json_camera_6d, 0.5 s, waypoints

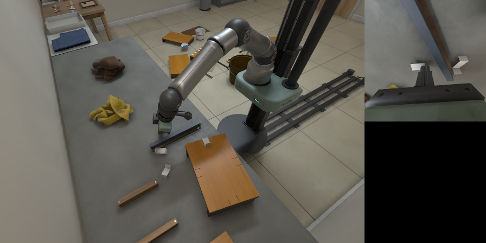R -95 40 805, -25 51 83, 9 86 -50, 0. Base. Camera 1496, -4 -65 -76
{"arm": {"position": [-0.095, 0.040, 0.805], "rotation": [0.964, 0.053, 0.260, 0.088, 0.861, -0.502], "gripper": 0.000}, "base": [0.000, 0.000, 0.000]}

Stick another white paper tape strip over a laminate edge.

{"arm": {"position": [-0.068, 0.028, 0.743], "rotation": [0.871, -0.170, 0.460, 0.410, 0.768, -0.492], "gripper": 0.000}, "base": [0.000, 0.000, 0.000]}
